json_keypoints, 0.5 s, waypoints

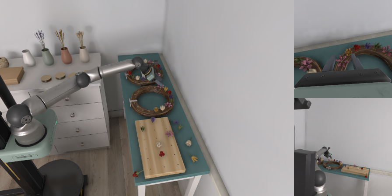R 842 265 97, 70 -8 -71, -11 -99 0, 51. Base. Camera 541 -793 928, 14 73 -67, 98 -17 2
{"arm": {"points": [757.4, 274.8, 181.9, 845.8, 300.4, 97.1, 837.9, 230.1, 97.2]}, "base": [0.0, 0.0, 0.000]}

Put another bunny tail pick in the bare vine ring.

{"arm": {"points": [732.9, 173.7, 208.2, 821.7, 191.6, 123.6, 812.4, 130.5, 123.5]}, "base": [-0.1, 0.0, 0.000]}
